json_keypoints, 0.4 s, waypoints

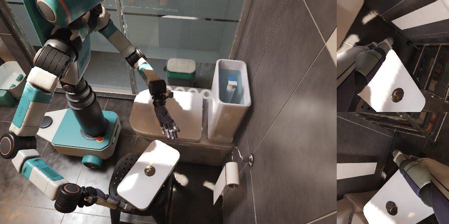R 405 -503 634, 58 79 -20, 35 -47 -81, 27, tips 55 104 74, 27 141 92, 4 150 97, -18 142 93, -40 121 80. L 504 -236 617, -11 -97 -21, -54 -12 83, 26, tips 56 -104 74, 27 -140 92, 5 -150 96, -18 -141 92, -40 -121 80. Camera 594 -781 1508, -7 60 -79, 99 12 1
{"right": {"points": [334.5, -597.2, 657.6, 396.5, -491.9, 652.6, 412.9, -513.7, 614.8], "thumb": [55.4, 103.6, 74.2], "index": [26.7, 140.5, 92.0], "middle": [4.5, 149.7, 96.5], "ring": [-17.9, 141.8, 92.6], "little": [-40.1, 120.9, 80.4]}, "left": {"points": [517.4, -119.0, 642.6, 492.0, -238.4, 636.5, 516.9, -232.8, 598.0], "thumb": [55.6, -103.7, 74.2], "index": [26.7, -140.0, 92.3], "middle": [4.6, -149.7, 96.4], "ring": [-17.8, -141.4, 92.4], "little": [-39.8, -121.0, 80.3]}}

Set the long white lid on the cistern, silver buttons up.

{"right": {"points": [297.7, -622.6, 589.3, 366.6, -521.7, 586.5, 382.0, -543.9, 548.6], "thumb": [55.2, 103.7, 74.3], "index": [26.7, 140.0, 92.2], "middle": [4.3, 149.7, 96.6], "ring": [-17.8, 141.8, 91.6], "little": [-39.7, 120.5, 80.6]}, "left": {"points": [538.2, -123.7, 578.0, 504.1, -241.0, 574.3, 528.4, -237.7, 535.1], "thumb": [55.7, -103.6, 74.2], "index": [26.8, -139.4, 93.0], "middle": [4.6, -149.7, 97.4], "ring": [-17.7, -141.3, 92.8], "little": [-39.7, -120.8, 80.0]}}
